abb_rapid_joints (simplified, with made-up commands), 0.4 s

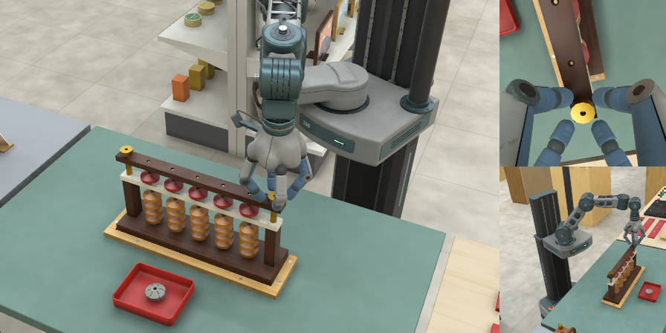R joints 32 -72 32 69 -1 79 -101, 548 210 225, 0 0 -100, -78 62 0, 37, tips 0 -28 157, 28 0 157, 0 28 157, -27 0 158. Torso joints 589. Base. Camera 1262 828 1044, -56 -54 -62, -70 71 1
MoveAbsJ [31.6,-71.9,31.8,68.9,-0.7,79.3,-100.5], v10, fine, tool0;
g_MoveTo 36.5;
Set_thumb [0.0,-27.6,157.3];
Set_index [27.9,0.0,157.2];
Set_middle [0.0,27.9,157.3];
Set_ring [-27.3,0.0,157.5];
Set_torso [589.4];
Set_base [0.0,0.0,0.0];

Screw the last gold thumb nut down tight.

MoveAbsJ [31.6,-72.1,31.9,68.9,-0.6,79.3,-103.4], v10, fine, tool0;
g_MoveTo 36.8;
Set_thumb [0.0,-27.3,156.9];
Set_index [28.0,0.0,157.1];
Set_middle [0.0,27.2,157.2];
Set_ring [-26.8,0.0,157.2];
